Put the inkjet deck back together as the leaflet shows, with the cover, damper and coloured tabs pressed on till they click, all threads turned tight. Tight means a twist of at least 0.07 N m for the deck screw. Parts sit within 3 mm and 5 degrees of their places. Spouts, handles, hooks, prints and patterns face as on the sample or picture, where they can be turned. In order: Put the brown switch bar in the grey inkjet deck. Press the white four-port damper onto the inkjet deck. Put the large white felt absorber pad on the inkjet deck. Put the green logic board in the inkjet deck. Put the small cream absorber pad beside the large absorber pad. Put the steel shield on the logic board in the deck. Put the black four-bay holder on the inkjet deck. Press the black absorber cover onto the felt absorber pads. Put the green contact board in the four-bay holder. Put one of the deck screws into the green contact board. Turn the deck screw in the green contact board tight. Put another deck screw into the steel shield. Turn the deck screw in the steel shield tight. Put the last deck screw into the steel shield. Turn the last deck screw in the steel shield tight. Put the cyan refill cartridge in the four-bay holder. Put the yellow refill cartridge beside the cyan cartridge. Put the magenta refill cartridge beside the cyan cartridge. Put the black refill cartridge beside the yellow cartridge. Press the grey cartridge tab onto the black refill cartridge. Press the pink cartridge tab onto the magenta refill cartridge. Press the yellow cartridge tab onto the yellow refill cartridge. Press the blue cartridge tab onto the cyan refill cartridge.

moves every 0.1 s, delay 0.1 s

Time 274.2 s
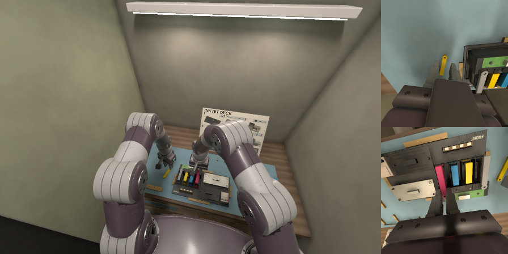C545 R512689345500600500403500523013e528575308 L468699359500600501587500451028e465581324

R501505499
R501505499
R501505499
R501505499
R501504499
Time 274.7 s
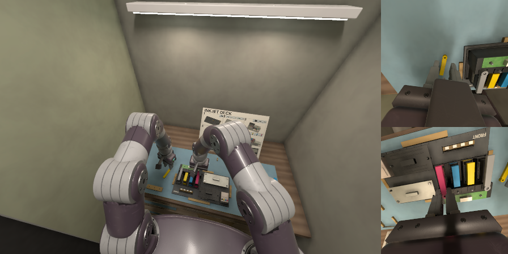C545 R512692345500600500403500523013e527577309 L468699359500600501587500451028e465581324

R501503499
R501499499
hold
hold
R500499499
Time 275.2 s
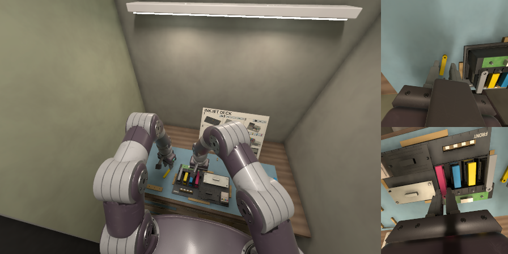C545 R512693345500600500403500523013e527578309 L468699359500600501587500451028e465581324

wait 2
R501500499
R501502499
R501505499
R501508499
R501511499
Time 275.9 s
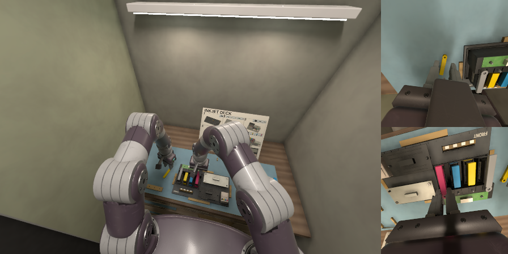C545 R512694345500600500403500523013e527578310 L468699359500600501587500451028e465581325

R501514499
R501515499
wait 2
R501515499
R501516499
hold
R501517499
